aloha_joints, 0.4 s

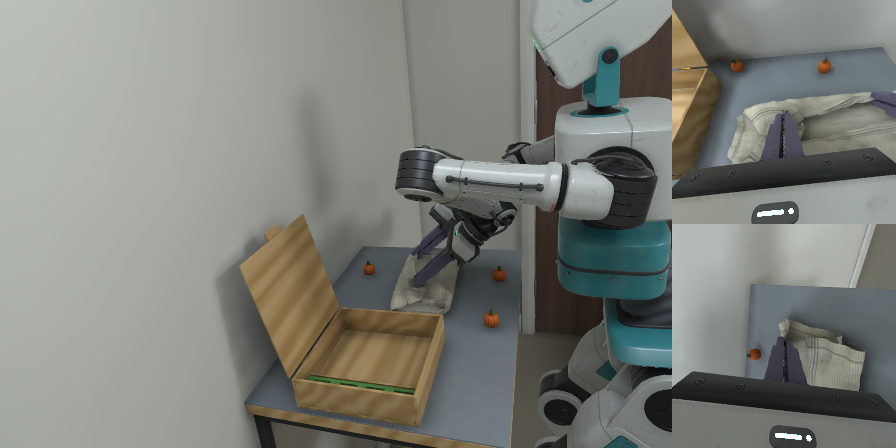R joints 60 44 -85 128 -164 82 172, 501 -137 30, 74 4 -67, -67 -5 -74, 3. L joints 100 6 -121 123 -135 92 136, 445 45 45, 72 11 -68, 16 -99 1, 4. Torso joints 307. Base. Camera 120 1075 609, 43 -83 -34, -90 -41 -14
[1.740, 0.106, -2.105, 2.152, -2.359, 1.599, 2.367, 0.03, 1.041, 0.770, -1.487, 2.230, -2.870, 1.438, 3.005, 0.02, 0.307, 0.000, 0.000, 0.000]

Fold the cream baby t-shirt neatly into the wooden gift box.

[1.730, 0.057, -2.137, 2.171, -2.389, 1.660, 2.441, 0.04, 1.061, 0.774, -1.511, 2.241, -2.858, 1.442, 3.004, 0.00, 0.307, 0.000, 0.000, 0.000]
